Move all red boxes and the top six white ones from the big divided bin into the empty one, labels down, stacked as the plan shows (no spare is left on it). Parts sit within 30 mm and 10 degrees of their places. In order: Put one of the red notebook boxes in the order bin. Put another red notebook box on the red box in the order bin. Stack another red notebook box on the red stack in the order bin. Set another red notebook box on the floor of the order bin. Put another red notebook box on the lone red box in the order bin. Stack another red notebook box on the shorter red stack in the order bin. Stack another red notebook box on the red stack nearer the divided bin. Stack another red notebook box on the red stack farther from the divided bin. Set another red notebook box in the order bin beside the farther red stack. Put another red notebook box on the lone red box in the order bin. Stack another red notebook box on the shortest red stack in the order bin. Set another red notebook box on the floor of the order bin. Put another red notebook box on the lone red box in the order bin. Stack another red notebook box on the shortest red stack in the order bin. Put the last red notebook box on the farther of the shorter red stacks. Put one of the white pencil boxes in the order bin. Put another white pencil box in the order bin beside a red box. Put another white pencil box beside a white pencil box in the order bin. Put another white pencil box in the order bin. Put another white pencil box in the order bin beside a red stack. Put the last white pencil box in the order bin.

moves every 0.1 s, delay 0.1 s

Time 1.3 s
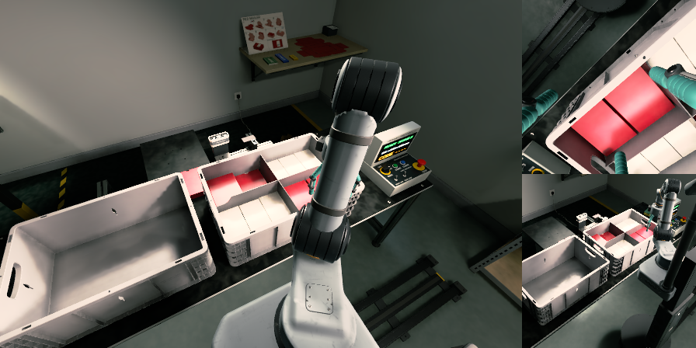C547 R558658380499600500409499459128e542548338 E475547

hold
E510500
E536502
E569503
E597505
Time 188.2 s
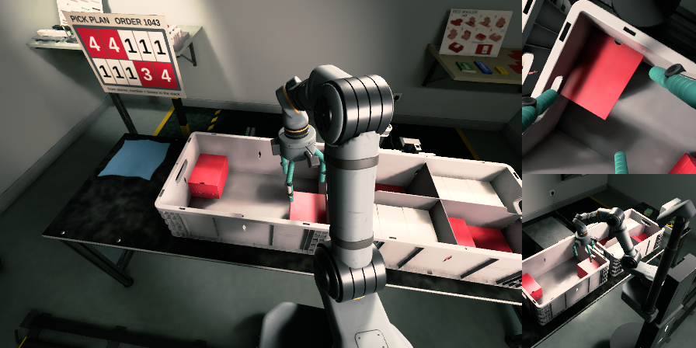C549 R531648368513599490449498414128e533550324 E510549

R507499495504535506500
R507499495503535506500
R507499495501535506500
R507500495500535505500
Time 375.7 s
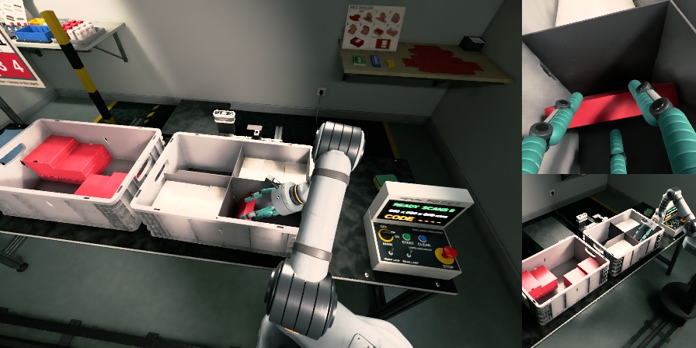C549 R490685368425565514484462591071e539582338 E510549

R501497500500499500503
hold
hold
hold
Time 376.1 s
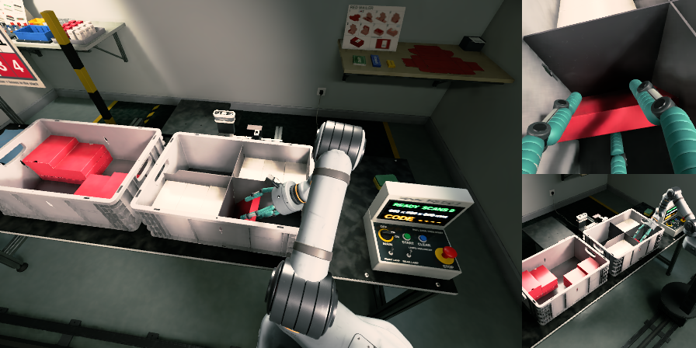C549 R490684368425565513483462591075e539581338 E510549

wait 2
R495507501499501494500
R490514502498500487500
R488519501498500484500
R492520501498500485500
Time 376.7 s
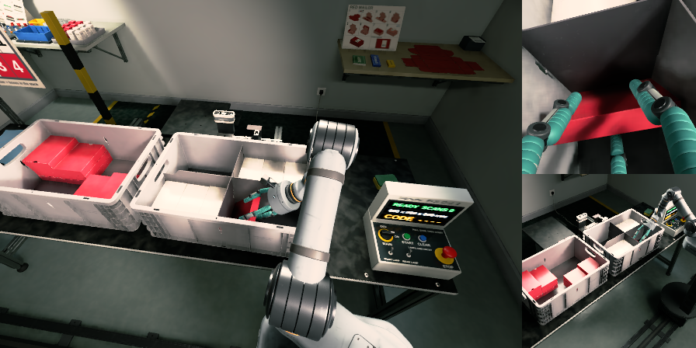C549 R488687368431571512480465591075e533580338 E510549

R496513501499500490500
R499505501
hold
hold
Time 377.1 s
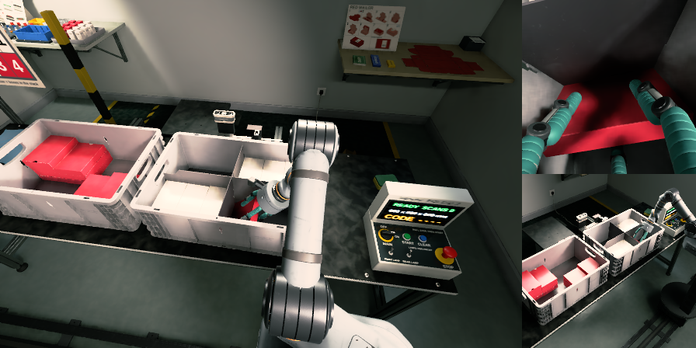C549 R486693368442581511475470592075e525579338 E510549

R500500500500500500460
R500500500500500500460
R500500500500500500460
R499500500500500500460
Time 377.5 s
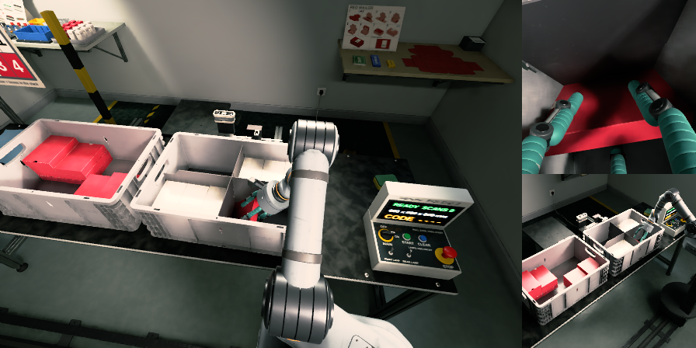C549 R486693368442581511475470592067e525579338 E510549

R499500500500500500460
R500500500500500500460
hold
hold
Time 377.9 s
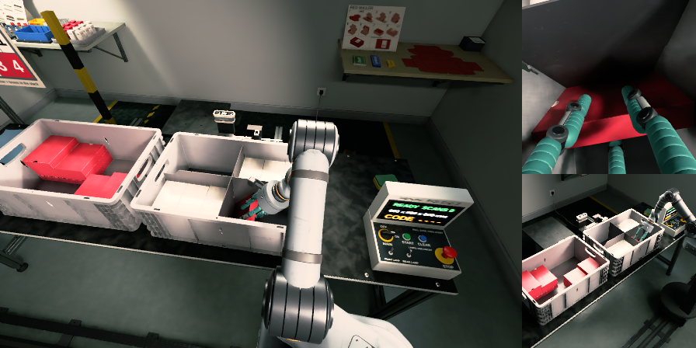C549 R486692369441580511476470592049e525579338 E510549

R502501500
R504493500
R506483499
R505474499
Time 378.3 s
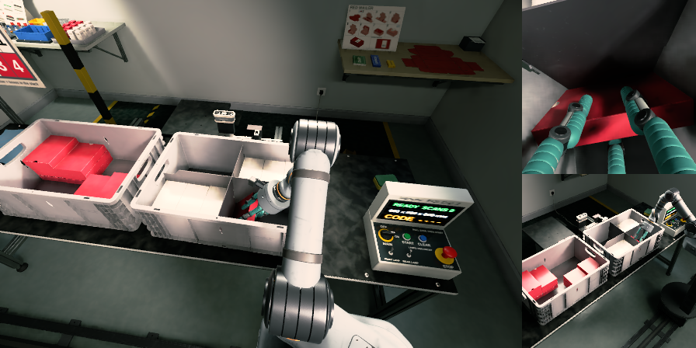C549 R486691368441580511476470592046e526578337 E510549

R505470499
R503462500
R502454501
R502448501
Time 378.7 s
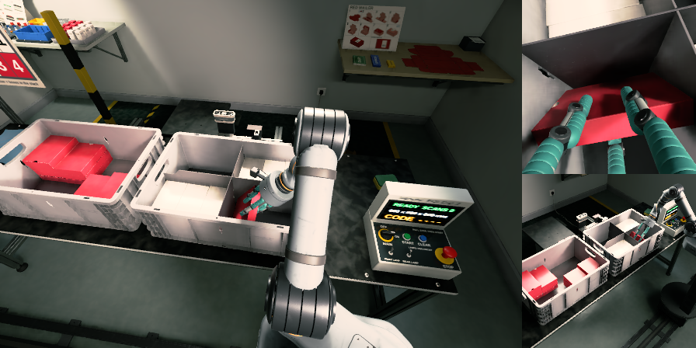C549 R488678368442581511475470592045e526567331 E510549

R501446500
R501445501500500501500
R501445501
R501444502
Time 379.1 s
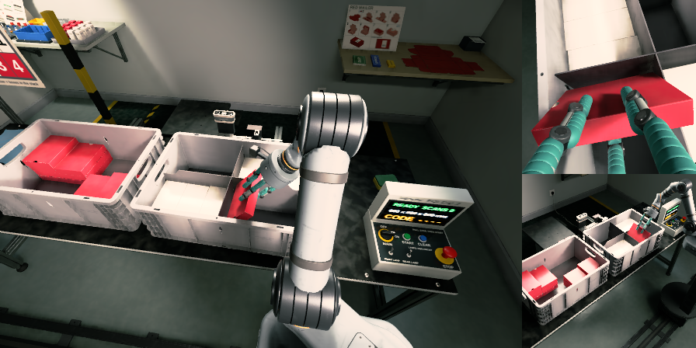C549 R489655368443581511475470592045e525554319 E510549

R500446506
R497457521
R494471537
R492486550500499501500
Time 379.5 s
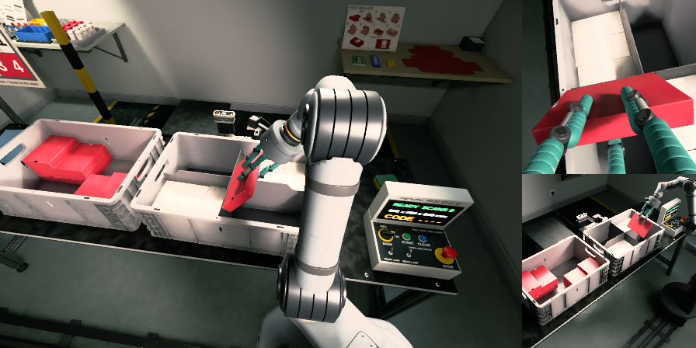C549 R489633371443581511475471592045e525548312 E510549

R491496555
R491501555502500502500
R491501555
R491501554
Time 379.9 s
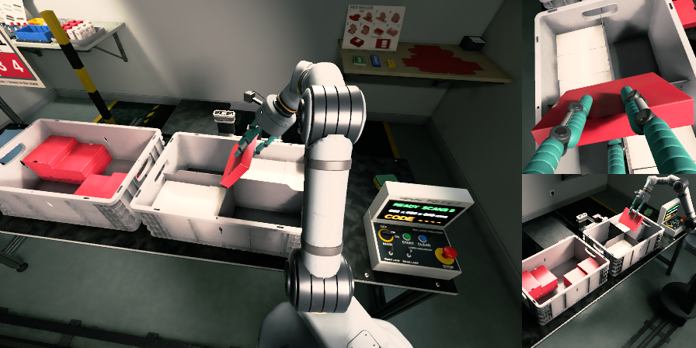C549 R486630393443582508473472592045e527557329 E510549

R492501551502500501500
R493500542
R495500531
R497499517
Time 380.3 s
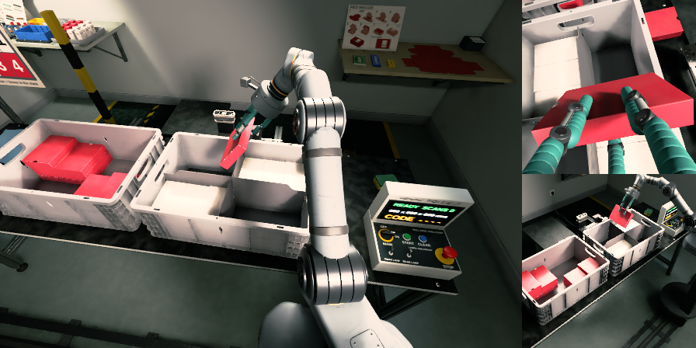C549 R483631413443582508472472592045e529574348 E510549

hold
hold
hold
hold
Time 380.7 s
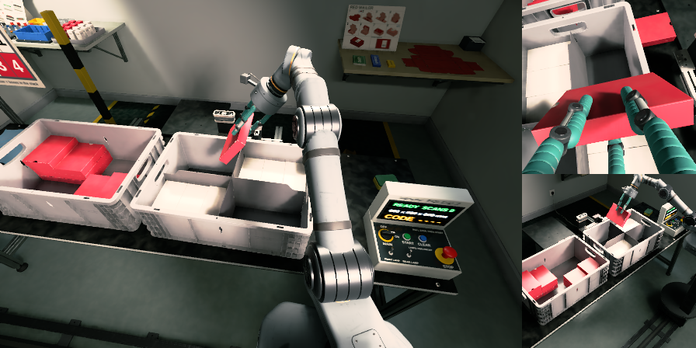C549 R482631418442581509473470592045e530580353 E510549

B500501500
B499504500
B499509500
B500515500
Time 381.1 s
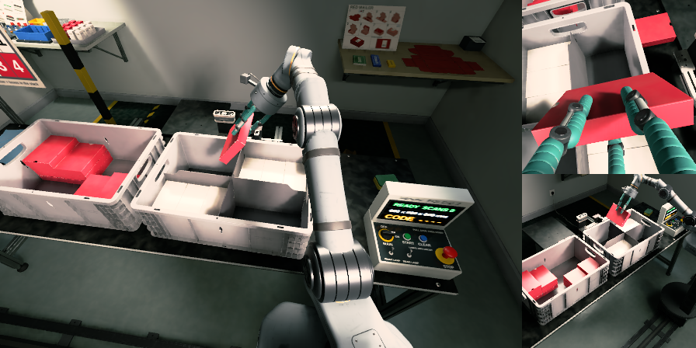C549 R482631417442581509473470592045e530580352 E510549

B499521500
B499527500
B499533500
B498539500
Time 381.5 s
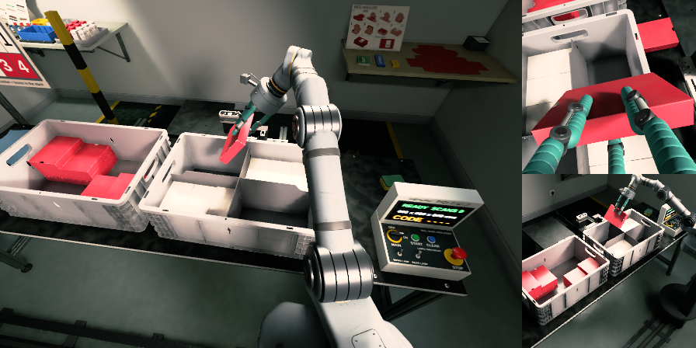C549 R482631418442581509473470592045e530580353 E510549

B498545500
B498549500
B498553500
B498558500
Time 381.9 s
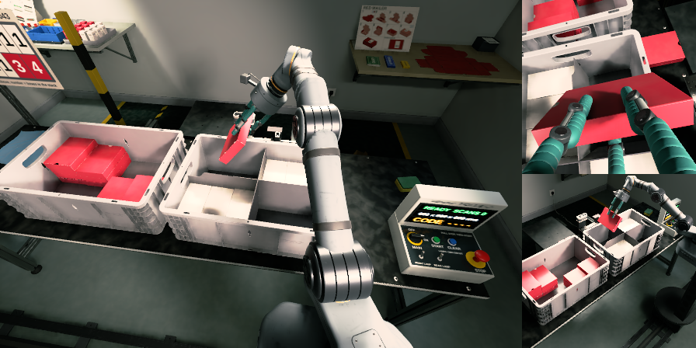C549 R482631417442581509473470592045e530580353 E510549

B497562500
B497565501
B498567501
B497570500
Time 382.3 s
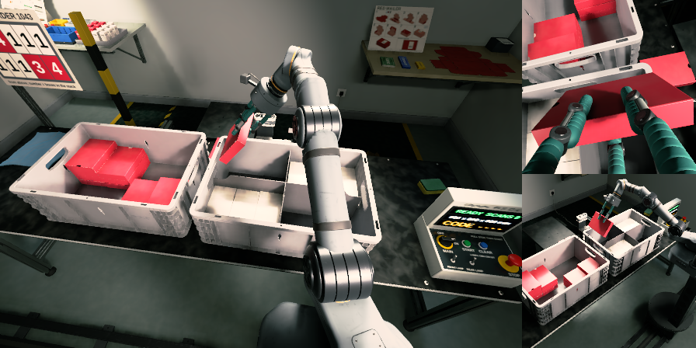C549 R482631418442581509473470592045e530580353 E510549

B497572500
B498573500
B497573500
B497574500
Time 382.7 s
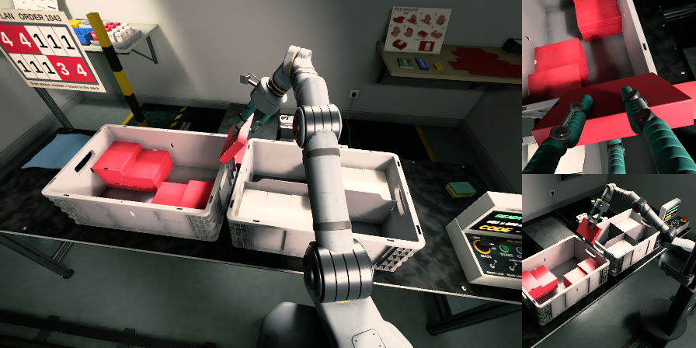C549 R482631418442581509473470592045e530580353 E510549

B497574500
B497573500
B497571500
B497569501
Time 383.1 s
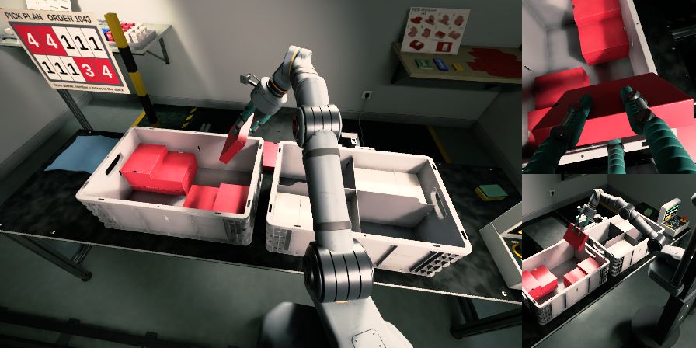C549 R482631417442581509473470592045e530580353 E510549

B498566501
B498563500
R501500500500500501500 B497560500
B498556500
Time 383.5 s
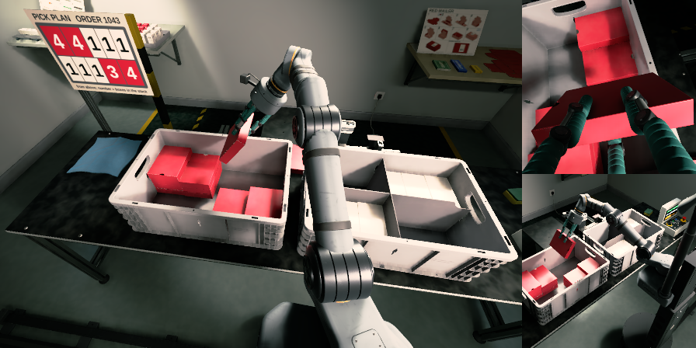C549 R482631417442581509473470592045e530580352 E510549

B499552500
B498547500
B498542500
B499537500
